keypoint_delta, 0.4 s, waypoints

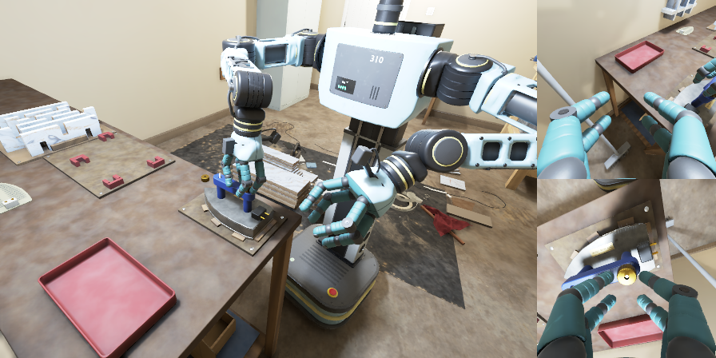R -46 366 502, -10 99 -7, 60 0 -80, 31, tips 18 -24 131, 19 24 131, -19 23 131, -19 -23 131. L 102 312 328, -79 57 -21, -26 0 97, 44, tips 19 30 131, 19 -30 131, -19 -30 131, -19 30 131. Base. Camera 491, 3 57 82, 100 -5 0

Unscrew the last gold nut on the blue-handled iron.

R500500503544500531448501526t500500500i500499500m500501500r500499500 L500500500499500504501500495t500500500i500500500m500500500r500501499 B500500500
